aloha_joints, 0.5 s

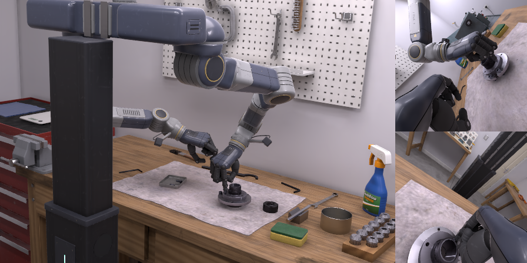R joints 10 74 -122 50 -51 85 40, 408 -92 65, -6 1 -100, -99 15 7, 0, tips 21 44 81, 18 45 124, 6 44 75, -10 40 66, -22 39 60. L joints 57 34 -90 81 91 -38 -87, 501 40 101, 40 -32 -86, -15 90 -40, 9, tips 18 -30 106, 18 -64 108, 6 -44 74, -10 -40 66, -21 -39 60. Torso joints 789. Base. Camera -932 -957 677, 78 57 -26, 60 -80 4
[0.991, 0.599, -1.571, 1.414, 1.580, -0.666, -1.519, 0.09, 0.018, -0.030, 0.106, 0.018, -0.064, 0.108, 0.006, -0.044, 0.074, -0.010, -0.040, 0.066, -0.021, -0.039, 0.060, 0.171, 1.293, -2.131, 0.864, -0.889, 1.482, 0.690, 0.00, 0.021, 0.044, 0.081, 0.018, 0.045, 0.124, 0.006, 0.044, 0.075, -0.010, 0.040, 0.066, -0.022, 0.039, 0.060, 0.789, 0.000, 0.000, 0.000]

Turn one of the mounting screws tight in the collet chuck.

[0.987, 0.603, -1.569, 1.416, 1.579, -0.666, -1.512, 0.09, 0.018, -0.031, 0.106, 0.018, -0.064, 0.107, 0.006, -0.043, 0.074, -0.010, -0.040, 0.065, -0.021, -0.039, 0.060, 0.660, 1.297, -2.185, 1.322, -0.777, 0.738, 1.461, 0.00, 0.021, 0.045, 0.081, 0.017, 0.049, 0.125, 0.006, 0.044, 0.074, -0.010, 0.040, 0.066, -0.022, 0.039, 0.060, 0.787, 0.000, 0.000, 0.000]
